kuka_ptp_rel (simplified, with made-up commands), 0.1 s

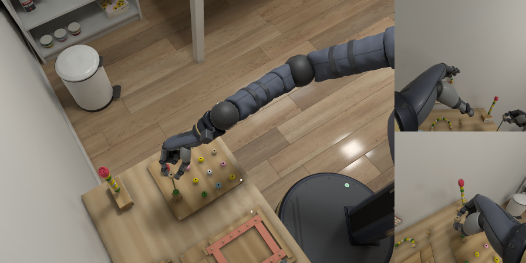R joints 50 12 -46 79 25 -56 77, 697 23 226, 19 65 -73, 96 -29 0, 6, tips 15 31 125, 16 62 126, 7 44 69, -10 41 61, -21 40 55. L joints 2 18 30 143 39 -63 51, 479 310 411, 75 -54 -38, -66 -62 -42, 96, tips 15 12 123, 21 -106 124, 4 -106 125, -13 -107 122, -28 -104 102. Torso joints 789. Base. Camera 595 351 1154, 3 -44 -90, -100 -2 -3

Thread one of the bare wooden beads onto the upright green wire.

R: PTP_REL {A1 -0.67, A2 -0.14, A3 -0.12, A4 -0.68, A5 -0.43, A6 1.10, A7 -0.12}
R: GRIP(0.0)
L: PTP_REL {A1 0.02, A2 -0.01, A3 -0.04, A4 0.03, A5 -0.05, A6 -0.03, A7 0.02}
